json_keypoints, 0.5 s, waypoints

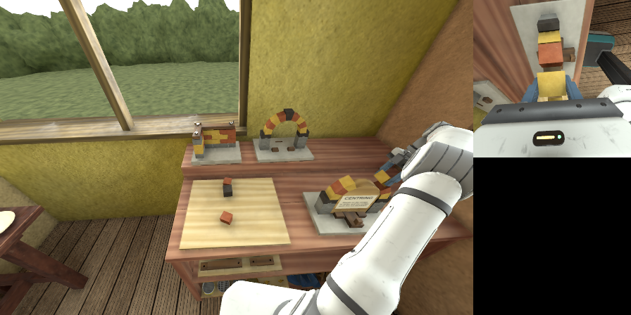R 565 -381 249, -5 34 -94, -99 -16 0, 48. Base. Head 8 39. Camera 9 161 753, 77 10 -63, 13 -99 0
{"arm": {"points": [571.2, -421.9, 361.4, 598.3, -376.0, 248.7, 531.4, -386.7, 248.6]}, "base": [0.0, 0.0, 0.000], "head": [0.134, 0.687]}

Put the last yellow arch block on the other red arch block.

{"arm": {"points": [570.9, -421.5, 346.1, 593.6, -375.2, 233.7, 534.6, -385.2, 233.6]}, "base": [0.2, 0.0, 0.000]}
